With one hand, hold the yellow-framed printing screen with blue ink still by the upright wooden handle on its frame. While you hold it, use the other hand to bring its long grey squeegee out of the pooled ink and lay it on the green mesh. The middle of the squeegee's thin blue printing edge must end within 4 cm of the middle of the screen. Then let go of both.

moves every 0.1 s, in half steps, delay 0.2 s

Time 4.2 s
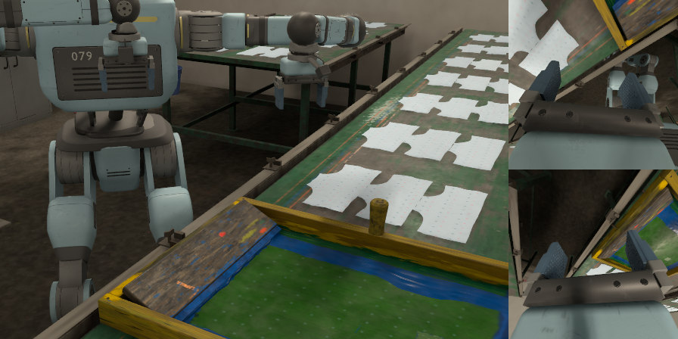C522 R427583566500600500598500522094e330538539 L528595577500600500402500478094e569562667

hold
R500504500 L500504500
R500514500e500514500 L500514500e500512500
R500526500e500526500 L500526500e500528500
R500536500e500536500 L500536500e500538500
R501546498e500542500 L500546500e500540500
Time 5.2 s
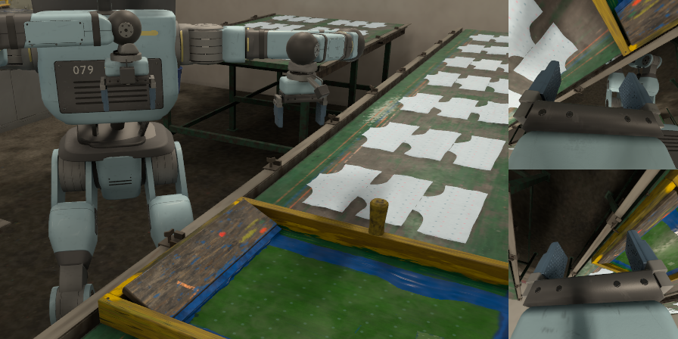C522 R427595566500600500598500522094e330549538 L528607577500600500402500478094e569572667

R500538500e500540500 L500540500e500540500
R500540500e500540500 L500540500e500540500
R500540500e500540500 L500540500e500540500
R500540500e500538500 L500538500e500540500
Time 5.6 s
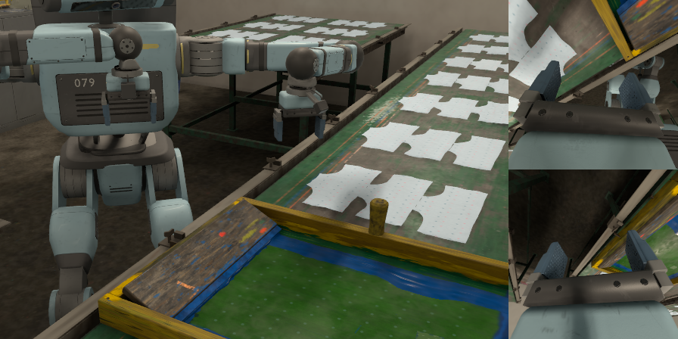C522 R427604566500600500598500522094e330558538 L528616577500600500402500478094e569581667

R500538500e500538500 L500538500e500538500
R500536500e500538500 L500538500e500538500
R500538500e500538500 L500538500e500538500
R500538500e500536500 L500536500e500538500
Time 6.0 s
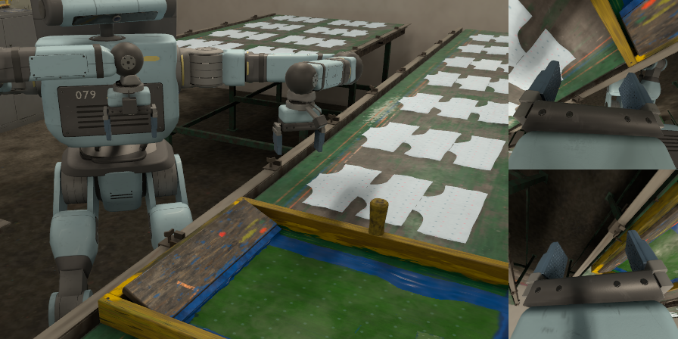C522 R427612566500600500598500522094e330566538 L528625577500600500402500478094e569590667

R500536500e500536500 L500536500e500536500
R500530500e499534502 L500532500e500534500
R500522500e499528502 L500522500e500532497
hold
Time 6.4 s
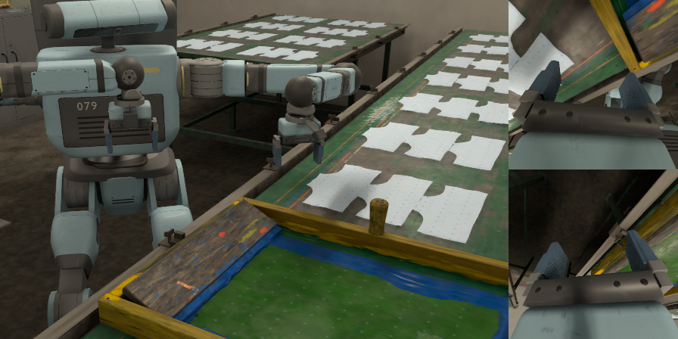C522 R427621566500600500598500522094e331574538 L528633577500600500402500478094e569598667

hold
L500500500
hold
hold
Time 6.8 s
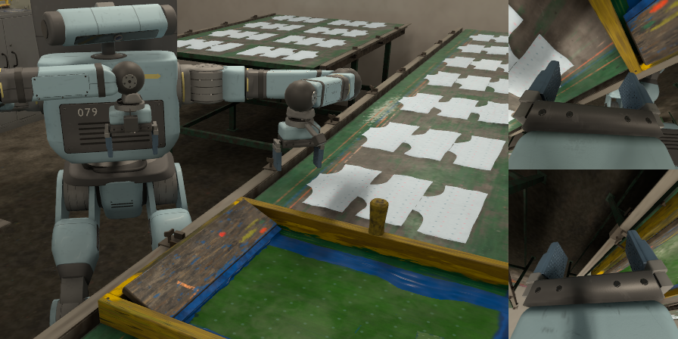C522 R427622566500600500598500522094e330578538 L528634577500600500402500478094e569602667

R509502489500526497500 L523500480500502500482
R518502479498552493500 L548498457
R526504470497566492500 L563500441500502500500
R530504468498570490500 L570500436500502500500
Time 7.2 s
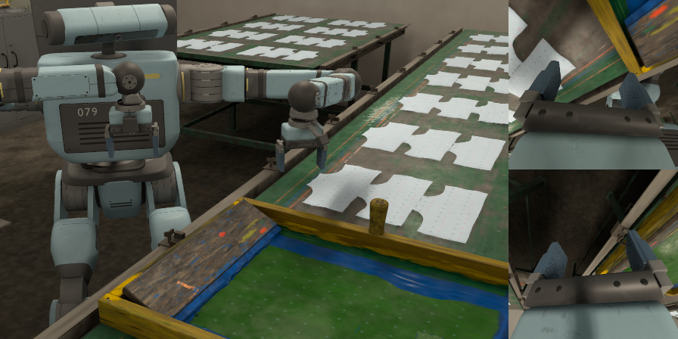C522 R428622565501600500599499514094e331578538 L530634575500600500402500479094e569602666

R533502465499572489500 L573498436500504500500
R534504463500574487500 L573498436
R537506460502574488500e515490505 L573498433498502499500e492492451
R538508459503574487500 L573498433498504499500
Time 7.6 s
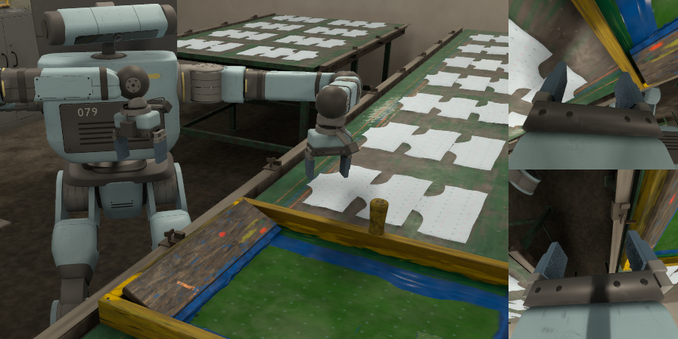C522 R434623558507600496592492463094e333576539 L545634562499600500402499481076e568603658

R539508457505574485500 L574496435
R542512454506572484500 L571498435500504500500
R546514452506572484500 L563498441
R548516449506572484500 L550498453500502497500
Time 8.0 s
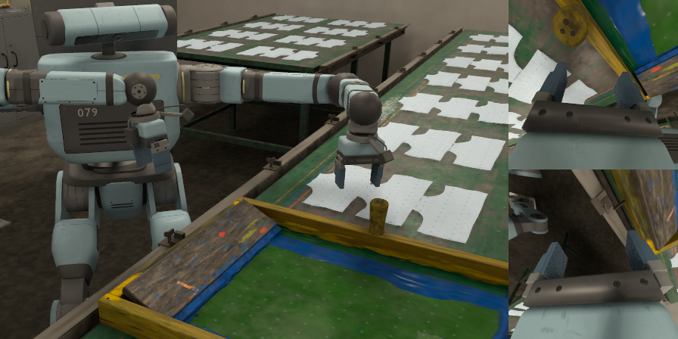C522 R443625547515599493550486415094e337576540 L563633545499600500401499483076e566601646

R553516448507572482500 L529498475
R554520443510570479500
R558532442510566479500 L501500498
R556544440508560481500
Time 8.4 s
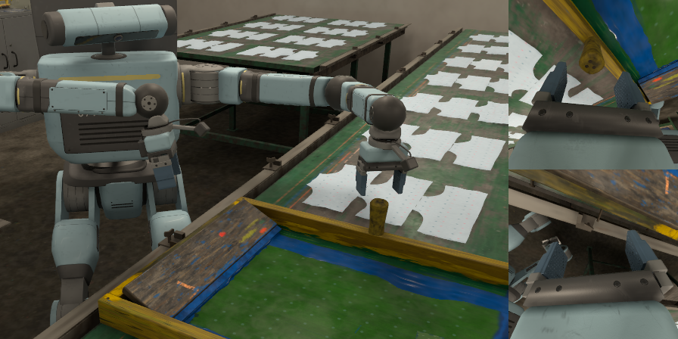C522 R455628536522597488496489401094e343578540 L571633537500600501401500485076e563601636

R551548449507546482500
R539542460505532488500
R521524478502518494500
R507508495
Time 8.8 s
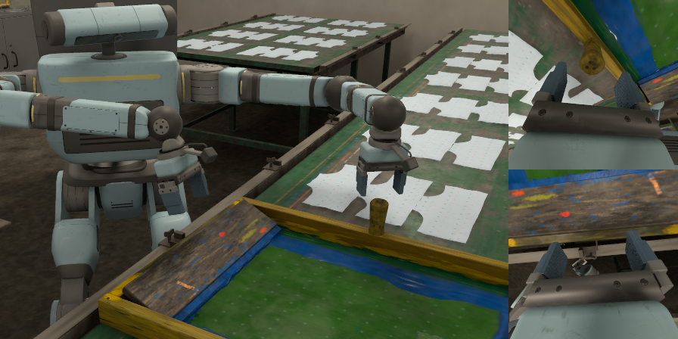C522 R466638524529594484456499410094e352585540 L572633537500600500401500485076e563601636

hold
R500500500
L500506500
R500504500 L500530500
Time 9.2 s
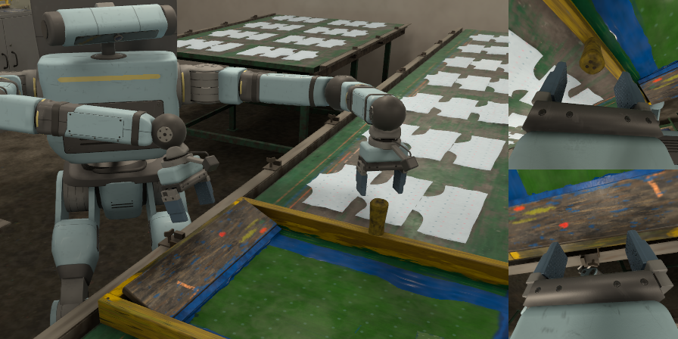C522 R468640522530594483451500413094e355588541 L571633537500600500401500485076e563601636

R500506500 L502554501e502512507
R500510500e502496501 L502560501e505512507
R502514501 L500552500
R502516501 L500544500
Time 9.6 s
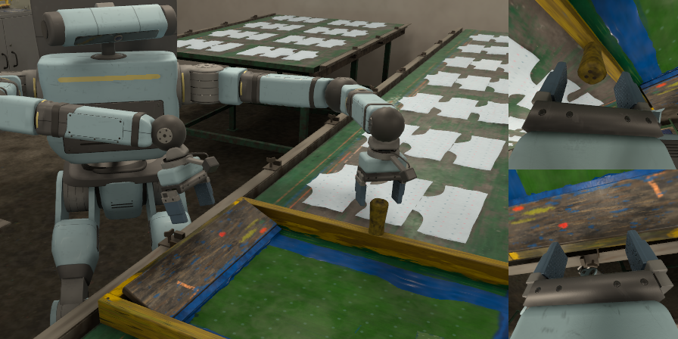C522 R468641522530594483451500413094e355588541 L572641537500600500401500485076e563603636

R501520498 L500538500500500500494
R501522498 L500522500
R500524500
R500524500
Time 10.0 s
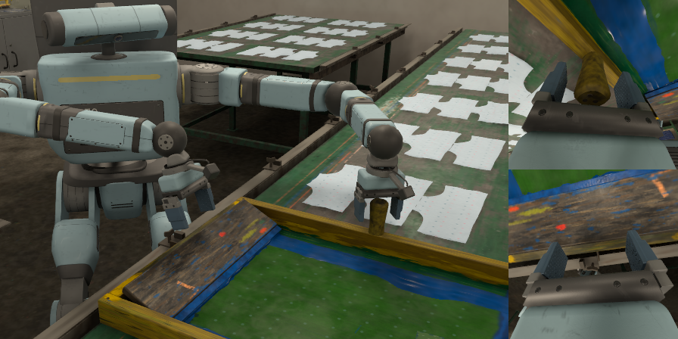C522 R468644522530594483452500413094e356589541 L572650537500600500401500485076e564606637

R500522500 L498498499500500500494
R500522500
R500522500 L500500500500500500494
R500520500
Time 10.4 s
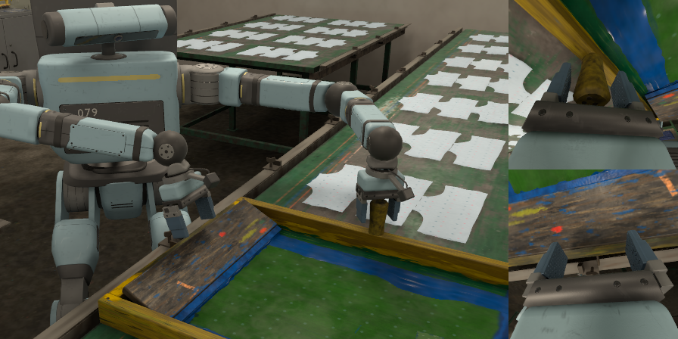C522 R468649522530594483451500413094e356592540 L571650537500600500401500485064e564606637

R500516500 L500500500500500500494
R500514500
R500512500 L500500500500500500494
R500510500
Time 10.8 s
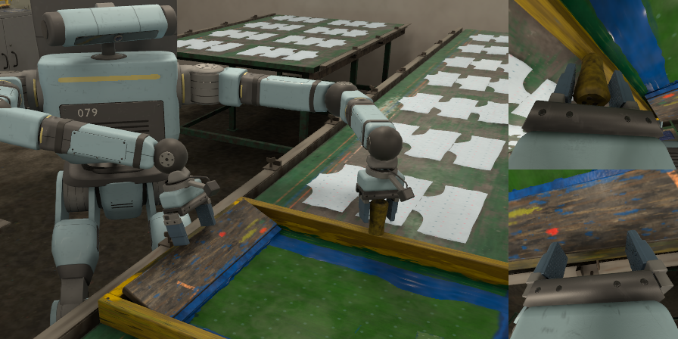C522 R468654522530594483451500413094e356594540 L572650537500600500401500485052e564606637

L498502499500500500494
hold
L496502499500500500494
R503502497
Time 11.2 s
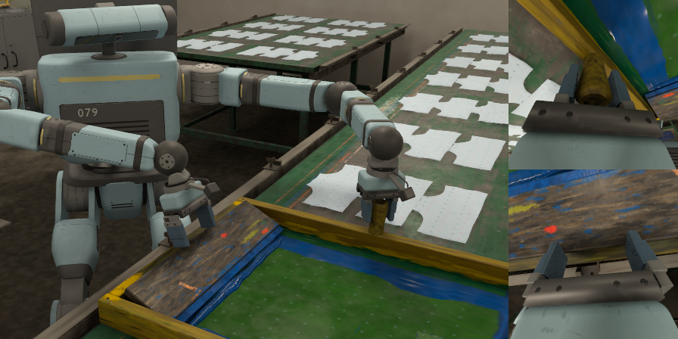C522 R468655522530594483451500413094e356595540 L572650538500600500401500485044e564606637

R519506490
R536514483
R541530480
R537540479
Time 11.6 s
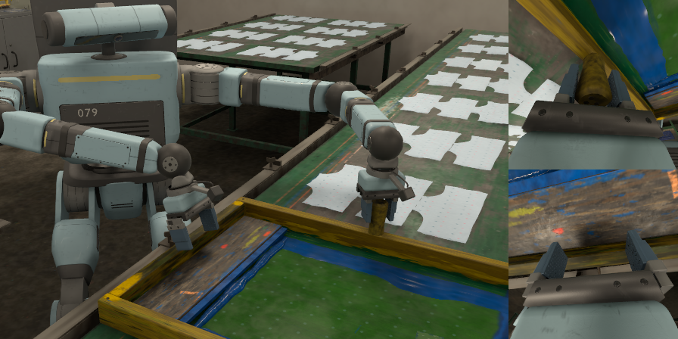C522 R471656520530594483451500413094e358596541 L572650538500600500401500485044e564606637

R527538484
R520530488
R522526487
R527520484498502499500
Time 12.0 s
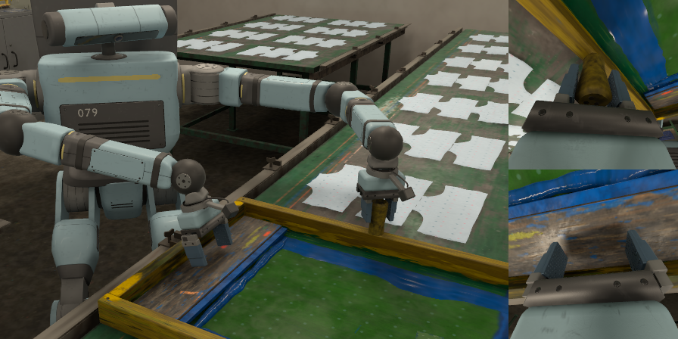C522 R478664516529594484452500413094e368602544 L572650538500600500401500485044e564606637

R541518477498502496500
R556518469495500490500
R567516465489500482500
R568514463485500474500
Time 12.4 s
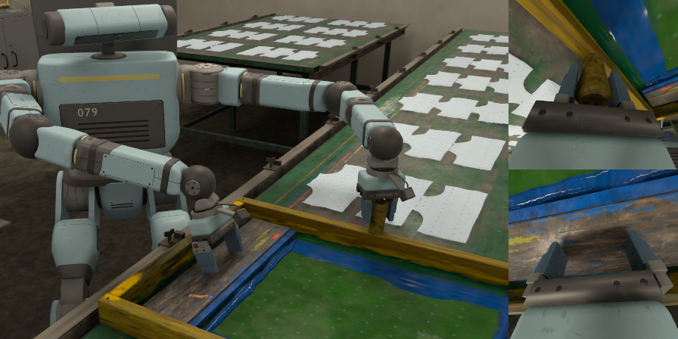C522 R486665512531593482451500413094e375606548 L572650538500600500401500485044e563606637

R556514469485500474500
R541512477487500478500
R523502485492500485500
R508492494
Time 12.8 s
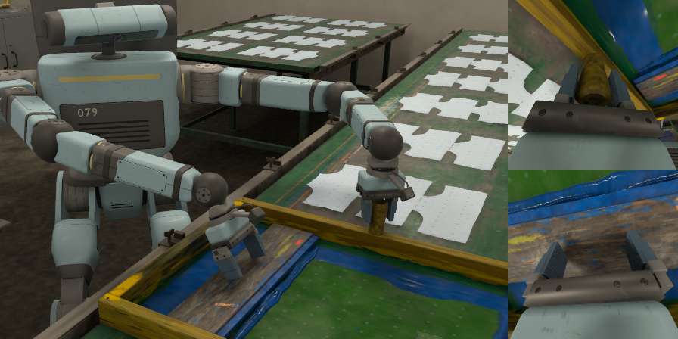C522 R498664506546585474451500413094e384611554 L572650538500600500401500485044e563606637

R496484502
R485478508
R467486517502500501500
R450492525502500504500
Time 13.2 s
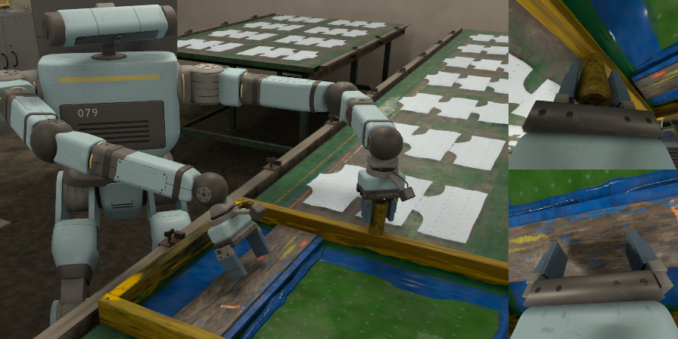C522 R499662505550582472451500413094e384611553 L572650538500600500401500485044e564606637

R444498529502500504500
R450500528
R469502518503500503500
hold
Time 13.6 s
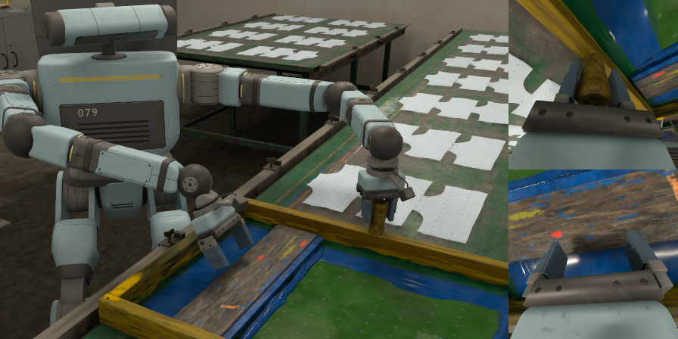C522 R490660510548583473451500413094e372605546 L572650538500600500401500485044e564606637

hold
hold
R500516497498500499500
R501530496497500497500
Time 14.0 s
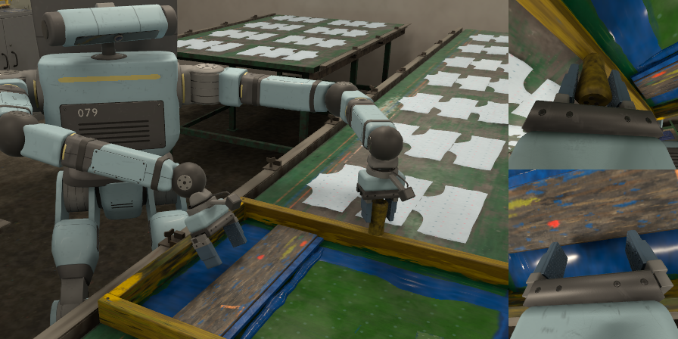C522 R487660512547584474451500413094e368603544 L572650538500600500401500485044e564606637

R509530492
R522518487498500496500
R534508482497500492500
R543500474493500486500
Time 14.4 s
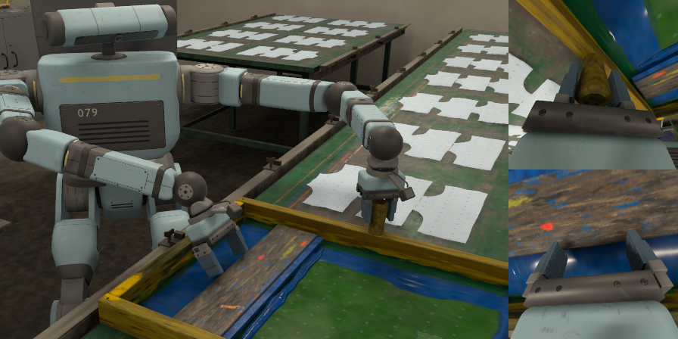C522 R488666511549583472451500413094e369606545 L572650538500600500401500485044e564606637

R557500470488500480500
R564498465485500474500
R564498465485500471500
R560498467483500470500
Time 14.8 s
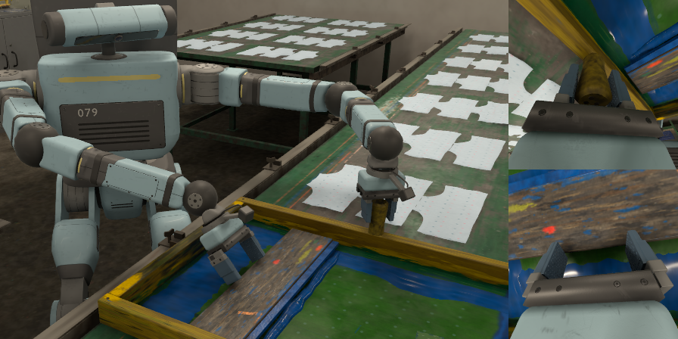C522 R499666505558574467451500413094e377611549 L572650538500600500401500485044e564606637

R548498475485500474500
R533498483488500480500
R516498490
R505500497498500496500
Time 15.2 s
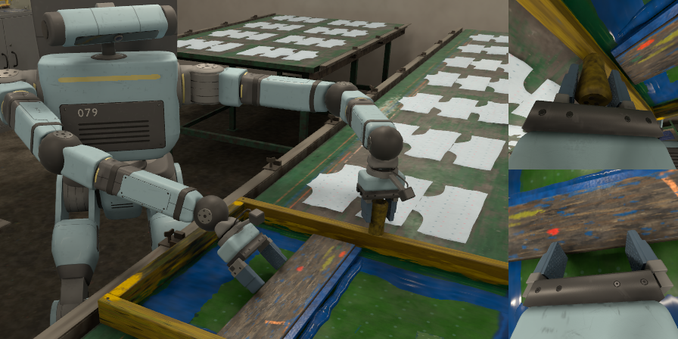C522 R510665499570559461451500413094e387619556 L572650538500600500401500485044e564606637

hold
hold
R496478502 L497502500500500500532
R490452505
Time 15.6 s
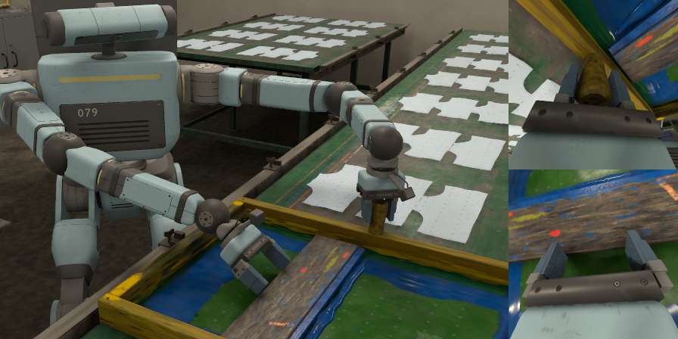C522 R512665498573554459451500413094e388620558 L572650538500600500401500485044e564606637

R482434508
R477424512 L497496497
R470412517e450428463 L498474499
R463404521e446418467 L500448500
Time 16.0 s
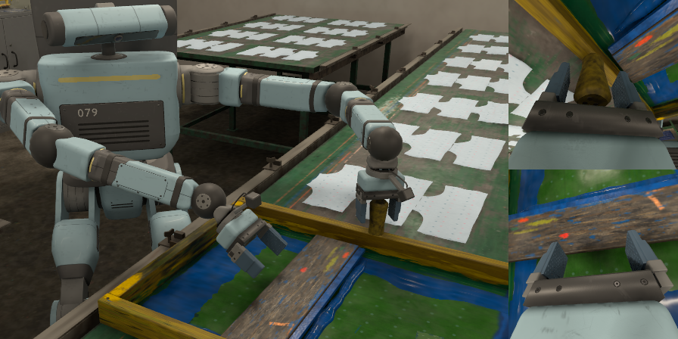C522 R509654499573555459451500413094e384614553 L572650537500600500401500485076e564606637

R461410522e444430473 L500428503
R466428518 L500416500
R481462510 L500410497
R495490503 L501406498e494464492
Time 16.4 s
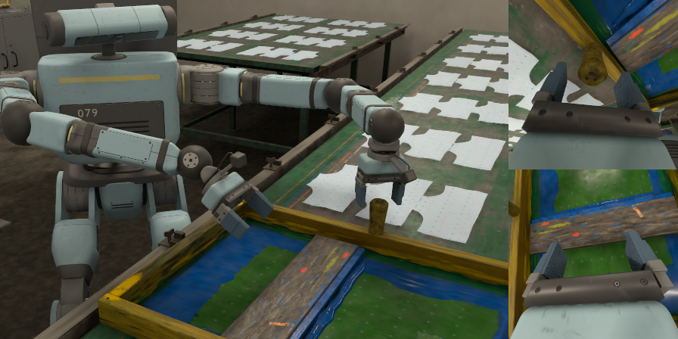C522 R502636503573554459451500413094e372598546 L572640538500600500401500485076e563603637

L502414501e495464488
L500430500e494472492
L498462499
hold
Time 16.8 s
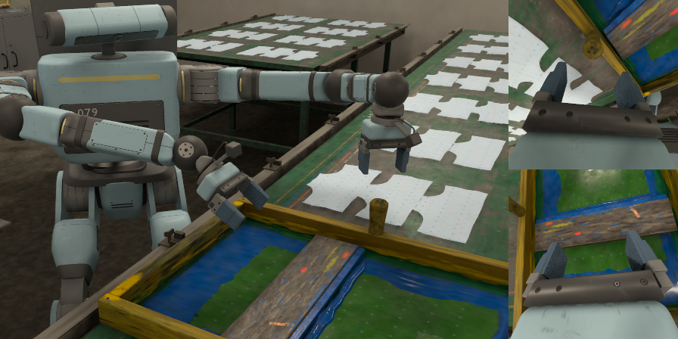C522 R500631505573555459451500413094e369594545 L572618537500600500401500485076e562596635

L503502500
hold
hold
hold
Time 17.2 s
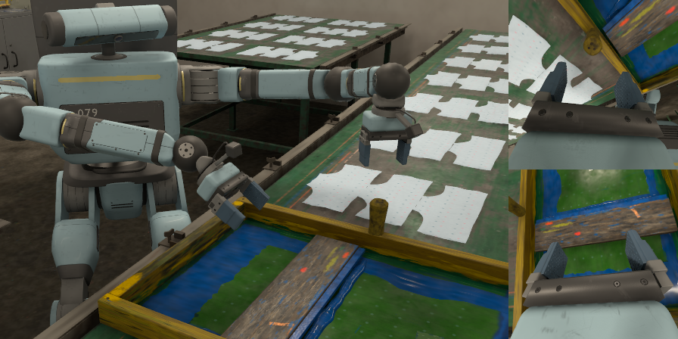C522 R500631505573555459451500413094e369594545 L572615537500600500401500485076e562594634

hold
hold
hold
hold
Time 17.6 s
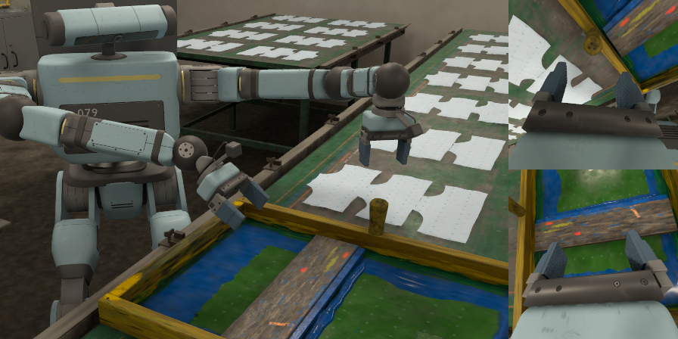C522 R500631505573555459451500413094e369594545 L572615537500600500401500485076e562594634

hold
hold
hold
hold
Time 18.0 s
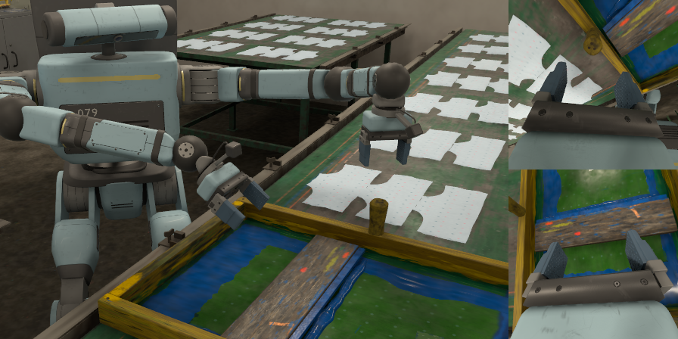C522 R500631505573555459451500413094e369594545 L572615537500600500401500485076e562594634

done
